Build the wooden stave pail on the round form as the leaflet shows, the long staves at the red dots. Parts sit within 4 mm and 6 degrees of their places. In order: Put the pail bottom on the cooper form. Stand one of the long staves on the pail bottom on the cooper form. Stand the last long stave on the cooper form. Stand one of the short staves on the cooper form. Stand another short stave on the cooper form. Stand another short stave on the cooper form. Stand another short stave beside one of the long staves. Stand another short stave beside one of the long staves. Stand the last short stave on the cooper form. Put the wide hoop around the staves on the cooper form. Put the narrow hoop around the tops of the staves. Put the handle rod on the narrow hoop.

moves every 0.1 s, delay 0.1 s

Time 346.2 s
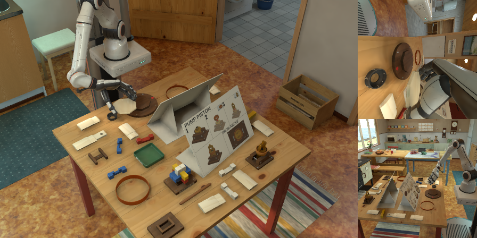C543 R427834651561568460556498583118t520497677i530640678m506632678r482634673l461635652e389712715

R531513553503474498500
R529519548503477499500t502516502i499484502r500499500
R522521536502482501500
R515520526501487501500
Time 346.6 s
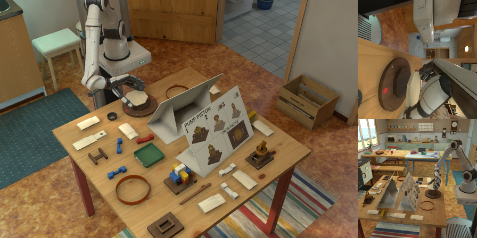C543 R440841674572567486523495597118t521497677i530640678m506632678r482633673l461635652e396713712

R507515514501493501500
R502509506
R500504502
hold
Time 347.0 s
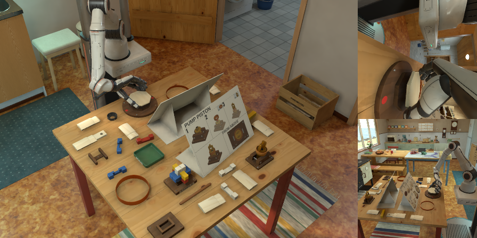C543 R443847680572568493515495599118t521497677i530640678m506632678r482633673l461635652e399715709

hold
hold
hold
R500500500
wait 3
R499501500
R499503500500499500500
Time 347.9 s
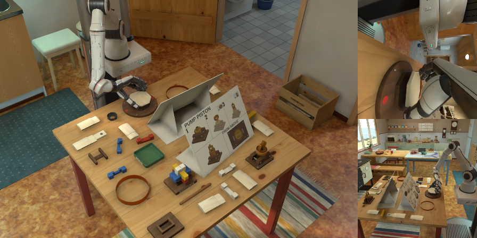C543 R443847679572569493515495599118t521497677i530640678m506632678r482633673l461635652e399716708

R499504499
R500505499500499499500
R500505499
R499505499500499500500
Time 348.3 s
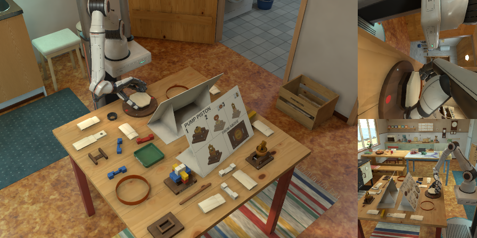C543 R443849679573568494514495599118t521497677i530640678m506632678r482633673l461635652e399718706

R499505500
R500505501
R500504500
R500504500
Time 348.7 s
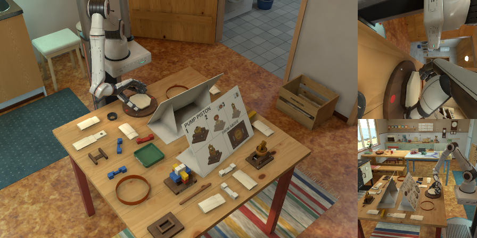C543 R443851679573568495512494599118t521497677i530640678m506632678r482633673l461635652e399720704

R500505501
R500499501
hold
hold
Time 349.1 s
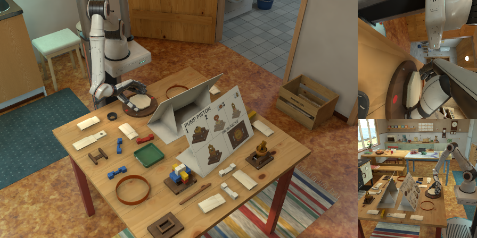C543 R443852678573568494513495599118t520497677i529640678m506633678r482633673l461635652e399720704

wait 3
Rt501512502i500488502
Rt500504501i500496501
Rt500499500i500501500m500501500r500501500
Rt500499500i500501500m500502500r500502500l500502500
Rt500499500i500502500m500503500r500503500
Rt500498500i500502500m500503500r500503500l500503499
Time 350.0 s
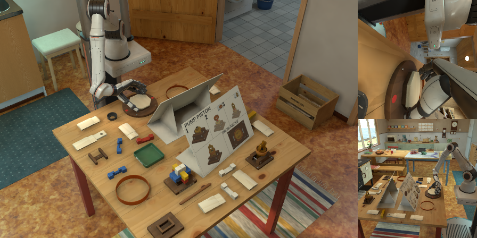C543 R443852678573568494513495599122t520494677i530641678m506634678r482634673l461636651e399720704

Rt501495500i499502501m500507500r500507500l500504498
Rt501494500i500502501m500509500r500510500l500506497
Rt501497500i500501500l500507497
hold
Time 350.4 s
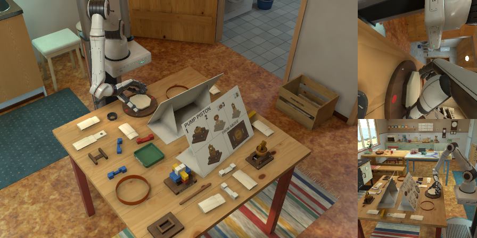C543 R443852678573568495513494599134t521489676i530645678m506642678r482644673l461641649e399720704

hold
Ri500504498
Ri500506498l500501500
R500497501
R500493501i501507497
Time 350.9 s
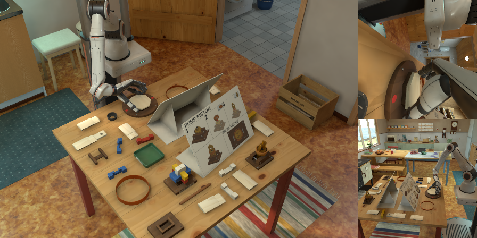C543 R443852678573568495513494599134t521488676i529642679m506644678r482645673l461644648e399720704

R500484501i501503499
R500477500i500502499
R500484501i500502499
R500495501i500503499
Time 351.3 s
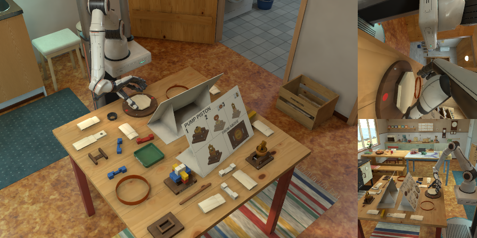C543 R443846678573568494513495599134t521488676i530642679m506644678r482645673l461644647e399716708

hold
hold
hold
Ri499505499m500491500r500498500
Rt500498500i496506498m500459491r500472499l501488505
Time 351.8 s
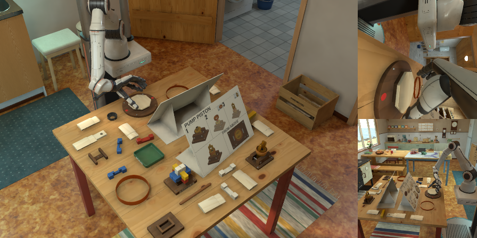C543 R443845678573568495513494599133t521488676i530641679m506644678r482645673l461644647e399716708

Rt500497499i494506498m502428461r501429477l504451507
Rt500497499i494504498m503434437r503420442l509417479
Rt500498499i496501499m506465447r503447428l509427439
Ri498502499m502491469r503484448l503466436
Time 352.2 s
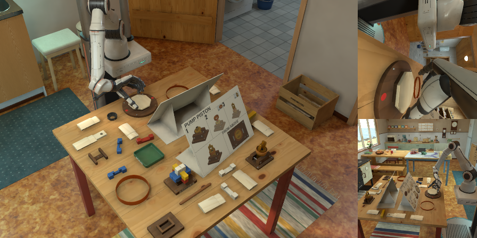C543 R443845678573568494513494599102t521486676i524646677m507571639r483573647l466590652e399716708

Rt500499500m500498488l501497465
Rm500499493r501500493l501501492
Rr500500498l501500497
Rm500500499l500501496
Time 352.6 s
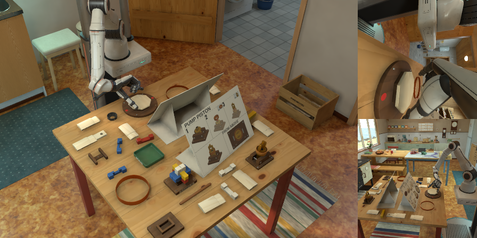C543 R443845678573568495513494599098t521484675i522645677m509562607r486557595l469555590e399716708

Rl501501496
hold
Rl501500499
hold
hold
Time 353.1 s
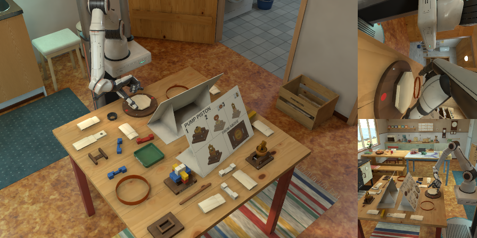C543 R443845678573568495513494599098t521484675i522645677m509562605r486557594l470555585e399716708

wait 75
R500501501
R500508502
R501515502
R501516503
R500511503
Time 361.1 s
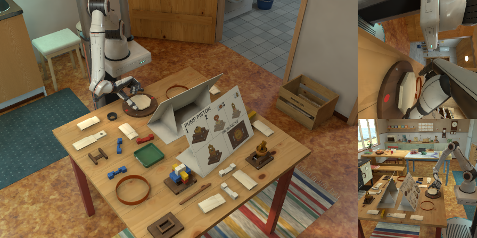C543 R443847679573568495513494599098t521484675i522645677m509562605r486557594l470555585e399718706

R499506504
R499501505
R499499505
hold
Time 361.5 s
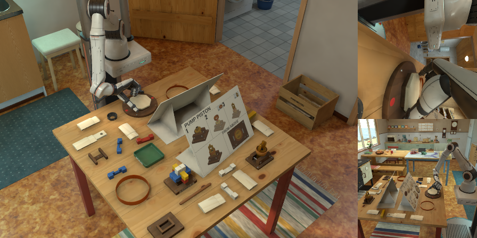C543 R443852680573568495512494599098t521484675i522645677m509562605r486557594l470555585e399719705

R500497499
R501493497
R501485497
R500479499
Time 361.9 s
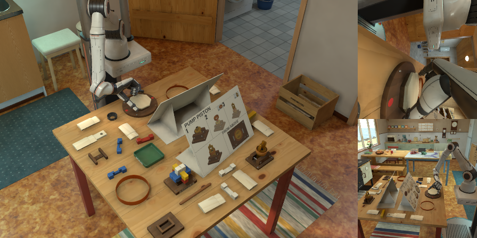C543 R443850680573568494513495599098t521484675i522645677m509562605r486557594l470555585e399718705

R500485500
hold
hold
hold
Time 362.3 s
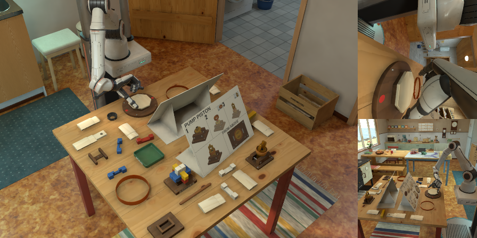C543 R443845680573568494513495599098t521484675i522645677m509562605r486557594l470555585e400715709

hold
hold
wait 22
R507495504499497500500
R516489507497494500500
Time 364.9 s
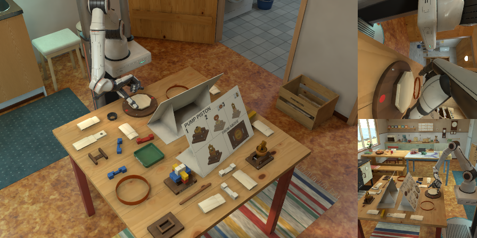C543 R443845680573568495512495599098t521484675i522645677m509562605r486557594l470555585e400715709

R526484511496492499500
R530482513496490499500
R526484512497491499500
R519488509498494499500
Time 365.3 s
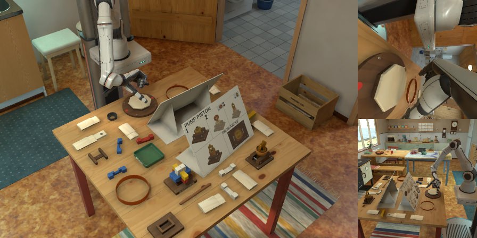C543 R455838684574568500499501600098t521484675i522645677m509562605r486557594l470555585e406711714

R510493505499497499500
hold
hold
hold
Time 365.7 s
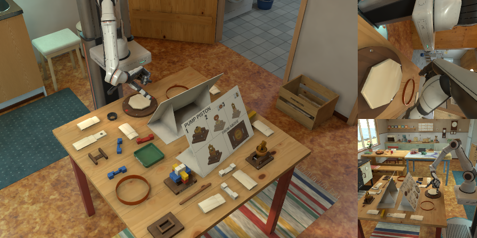C543 R459836686574567502495502600098t521484675i522645677m509562605r486557594l470555585e409709718

hold
B500501500
B498506500
B496516500
